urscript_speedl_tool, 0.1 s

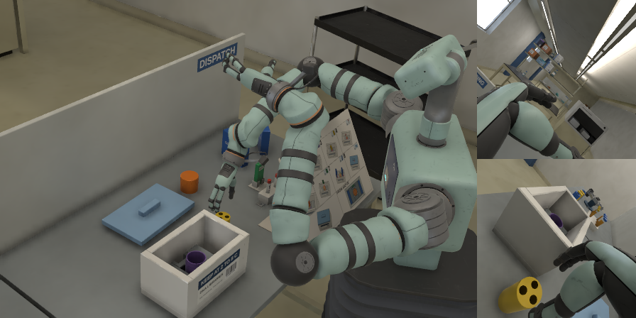R 36 1056 1406, -1 100 0, -55 -1 -83, 66, tips 13 0 105, 18 78 106, 4 79 105. L 66 529 1218, -9 -8 99, 99 9 10, 81, tips 13 10 103, 18 -89 104, 3 -89 105. Base. Camera 2036, 4 54 84, 100 -7 0

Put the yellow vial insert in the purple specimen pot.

speedl(in_tool([0.001, 0.000, 0.063, 0.01, 0.07, -0.07]), a=5) # right
rq_move(46) # right
set_thumb([0.000, 0.000, 0.000]) # right
set_index([0.000, 0.000, 0.000]) # right
set_middle([0.000, 0.000, 0.000]) # right
speedl(in_tool([-0.001, -0.004, -0.003, 0.00, 0.00, 0.00]), a=5) # left
rq_move(0) # left
set_thumb([0.000, 0.000, 0.000]) # left
set_index([0.000, 0.000, 0.000]) # left
set_middle([0.000, 0.000, 0.000]) # left
set_base([0.000, 0.000, 0.00])
